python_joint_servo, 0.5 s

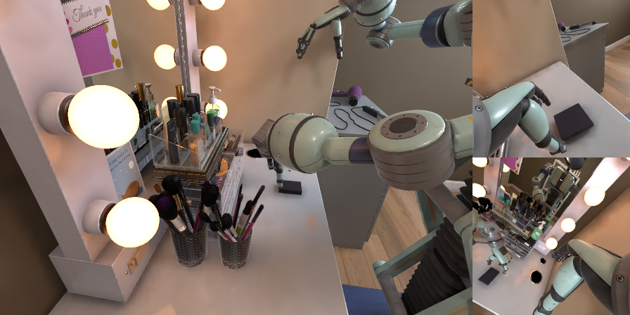R joints 59 72 -33 137 -109 96 -125, 429 -295 396, -1 0 -100, 100 0 -1, 96, tips 15 -12 123, 21 106 124, 4 106 125, -13 107 122. L joints 60 -2 -81 48 97 -57 -51, 516 -135 45, -18 0 -98, 0 100 0, 52, tips 15 -1 124, 15 -92 125, 6 -44 74, -10 -40 66. Torso joints 463. Camera 553 539 482, 14 -86 -49, -99 -16 1
right.servo_j([1.035, 1.251, -0.571, 2.399, -1.897, 1.678, -2.186])
right.gripper.move(0.096)
right.move_thumb(0.015, -0.012, 0.123)
right.move_index(0.021, 0.106, 0.124)
right.move_middle(0.004, 0.106, 0.125)
right.move_ring(-0.013, 0.107, 0.122)
left.servo_j([1.046, -0.028, -1.416, 0.842, 1.688, -0.991, -0.886])
left.gripper.move(0.052)
left.move_thumb(0.015, -0.001, 0.124)
left.move_index(0.015, -0.092, 0.125)
left.move_middle(0.006, -0.044, 0.074)
left.move_ring(-0.010, -0.040, 0.066)
torso.move(0.463)

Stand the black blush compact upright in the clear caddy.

left.servo_j([1.035, -0.005, -1.423, 0.877, 1.674, -0.978, -0.873])
left.gripper.move(0.048)
left.move_thumb(0.015, -0.004, 0.124)
left.move_index(0.015, -0.090, 0.125)
left.move_middle(0.006, -0.044, 0.075)
left.move_ring(-0.011, -0.040, 0.066)
